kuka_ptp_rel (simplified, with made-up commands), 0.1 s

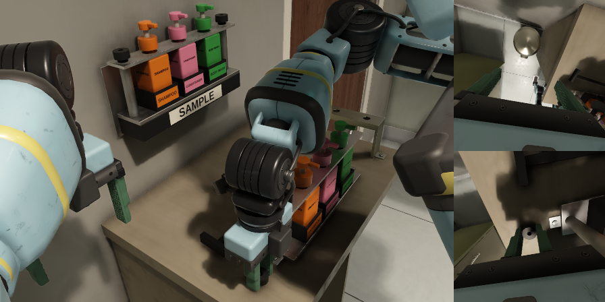R joints 135 -10 -107 91 -78 70 98, 386 132 817, 0 1 -100, -1 -100 -1, 26. L joints 140 55 -93 99 102 -101 44, 518 322 978, 0 0 -100, 0 -100 0, 110. Torso joints 327. Base. Camera 162 465 1309, 54 -65 -54, -79 -61 -6

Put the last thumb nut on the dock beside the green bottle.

R: PTP_REL {A1 0.25, A2 0.09, A3 0.28, A4 0.09, A5 0.21, A6 0.21, A7 -0.04}
R: GRIP(20.3)
